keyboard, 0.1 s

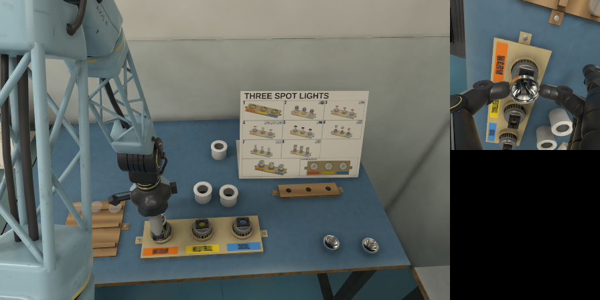R -171 791 475, 0 100 1, -24 0 97, 40, tips 0 -34 158, 30 99 175, 0 30 160, -30 99 175. Base. Camera 873, 2 72 69, 100 -2 0

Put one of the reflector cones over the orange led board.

> w1 x15
